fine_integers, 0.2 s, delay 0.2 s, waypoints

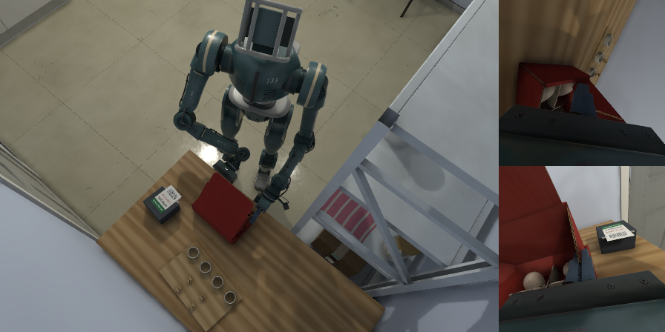R 498 -62 123, 90 -41 -14, -42 -91 -4, 2. L 575 160 125, 77 -27 -58, 58 -9 81, 0. Base. Camera 984 169 1671, -38 -6 -92, -32 95 7
49778,-6192,12290,21375,-5170,18734,247,57499,16024,12542,17713,14031,6191,0,0,0,0

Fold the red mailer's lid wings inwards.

49870,-6319,11926,21605,-5183,18513,316,57674,16309,12649,17750,14193,6414,0,31,28,1
